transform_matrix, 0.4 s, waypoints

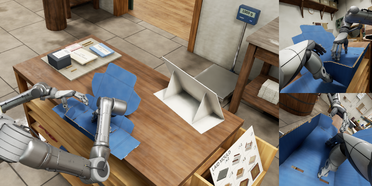R 601 -55 16, 1 4 -100, -4 100 4, 104, tips 9 -10 133, 25 112 135, 7 111 136, -11 113 132. L 570 104 58, 17 -66 -74, -78 37 -51, 92, tips 10 4 133, 25 -105 135, 7 -105 136, -11 -105 132. Base. Camera -127 -976 1189, 58 52 -63, 69 -72 5
right matrix: -0.999 -0.036 0.012 0.601 -0.035 0.999 0.036 -0.055 -0.013 0.035 -0.999 0.016; gripper: 0.104; thumb: 0.009 -0.010 0.133; index: 0.025 0.112 0.135; middle: 0.007 0.111 0.136; ring: -0.011 0.113 0.132
left matrix: -0.603 -0.781 0.165 0.570 -0.657 0.368 -0.658 0.104 0.452 -0.505 -0.735 0.058; gripper: 0.092; thumb: 0.010 0.004 0.133; index: 0.025 -0.105 0.135; middle: 0.007 -0.105 0.136; ring: -0.011 -0.105 0.132
base: 0.000 0.000 0.000

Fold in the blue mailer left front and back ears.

right matrix: -0.999 -0.035 0.001 0.600 -0.035 0.999 0.005 -0.055 -0.001 0.005 -1.000 0.003; gripper: 0.103; thumb: 0.010 -0.006 0.133; index: 0.024 0.113 0.135; middle: 0.005 0.121 0.135
left matrix: -0.350 -0.915 0.201 0.577 -0.672 0.096 -0.734 0.168 0.652 -0.391 -0.649 0.050; gripper: 0.091; thumb: 0.010 0.002 0.133
